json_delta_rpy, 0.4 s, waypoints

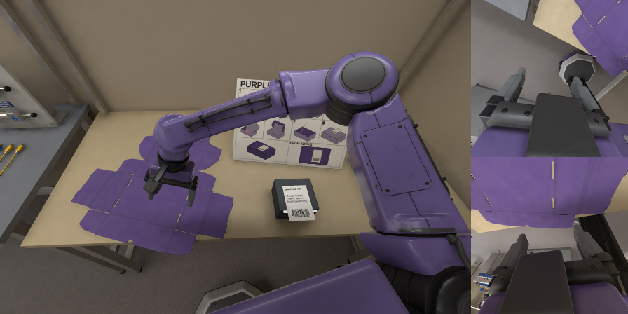R 410 77 147, -15 28 -95, -36 -91 -21, 94. L 377 472 275, 0 0 -100, 0 -100 0, 94. Base. Head -16 52. Camera 123 -20 643, 59 -17 -79, -27 -96 0

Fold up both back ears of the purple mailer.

{"right": {"position": {"x": 42.1, "y": -55.7, "z": -16.4}, "rotation": {"roll": -14.4, "pitch": -9.3, "yaw": -8.0}}, "left": {"position": {"x": 1.9, "y": -1.3, "z": -1.8}, "rotation": {"roll": 0.2, "pitch": 0.5, "yaw": -0.5}}, "head": {"pan": 0.2, "tilt": -0.1}}
